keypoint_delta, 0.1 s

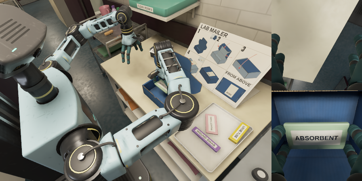R 56 566 534, 0 100 -1, -57 1 82, 95, tips 19 -56 131, 19 55 131, -19 55 131, -19 -56 131. L -100 461 706, 0 100 -1, -58 -1 -82, 112, tips 19 66 131, 19 -66 131, -19 -66 131, -19 66 131. Base. Camera 673, -13 73 67, 98 17 0

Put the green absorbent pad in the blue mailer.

R500503500491500513508500489t500511502i500480502m500480502r500520502 L500500500 B500500500
